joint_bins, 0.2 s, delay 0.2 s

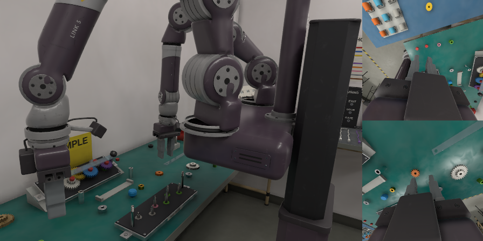R joints -20 46 12 121 50 0 -11, 363 -82 80, 4 1 -100, -34 -94 -2, 33. L joints 56 6 48 99 0 26 7, 237 455 174, 0 0 -100, 89 -45 0, 20. Torso joints 782. Base. Camera -173 704 450, 50 -83 -24, -85 -52 4

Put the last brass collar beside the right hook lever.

107 140 124 106 136 143 136 89 128 128 129 128 128 127 128 54 129 128 128 128
